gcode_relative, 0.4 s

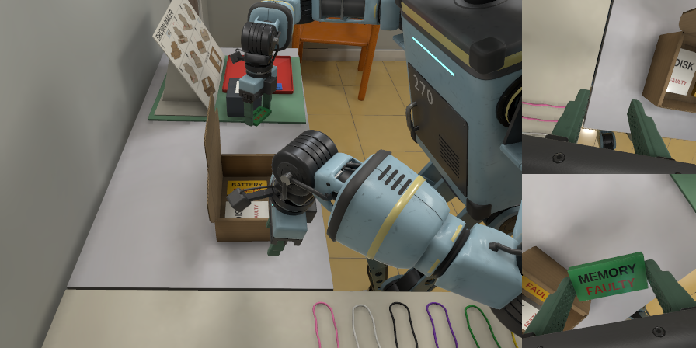R 470 -205 136, 0 0 -100, -67 -74 0, 77. L 520 250 181, 14 -19 -97, -15 -97 17, 44. Base. Camera 623 680 733, -13 -73 -67, -98 17 1

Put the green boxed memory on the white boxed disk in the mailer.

T1 G91 G1 X21.0 Y106.9 Z-1.8 A-0.4 B0.2 C15.9 S74.6
